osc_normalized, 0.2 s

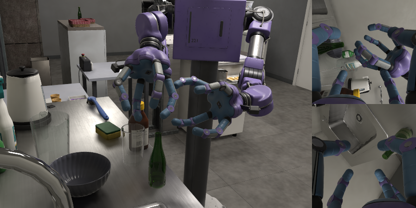R 930 -176 234, 69 6 -72, -38 88 -29, 84, tips 0 -52 179, 52 0 179, 0 52 179, -52 0 179. L 870 -66 226, 56 -82 7, 46 38 80, 134, tips 0 77 179, 76 0 179, 0 -76 179, -76 0 179. Camera 1672 -57 522, -93 -12 -34, -13 99 2

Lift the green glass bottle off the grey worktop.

[-0.062, 0.115, -0.077, 0.150, 0.218, 0.037, 0.14, 0.000, 0.000, 0.000, 0.000, 0.000, 0.000, 0.000, 0.000, 0.000, 0.000, 0.000, 0.000, -0.108, -0.066, -0.059, 0.224, -0.124, -0.132, -0.37, 0.000, 0.000, 0.000, 0.000, 0.000, 0.000, 0.000, 0.000, 0.000, 0.000, 0.000, 0.000]
